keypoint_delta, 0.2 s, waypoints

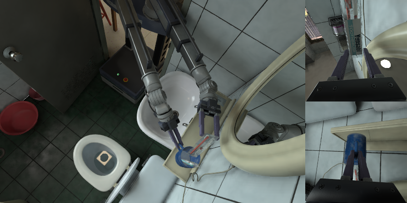R 213 767 107, 47 51 -72, 84 -1 55, 10. L 268 570 115, -24 -32 -92, 97 0 -25, 43. Camera 1798, 11 92 37, 99 -12 0

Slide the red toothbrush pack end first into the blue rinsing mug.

R500500500508500505492500494 L498504494486511500512511494
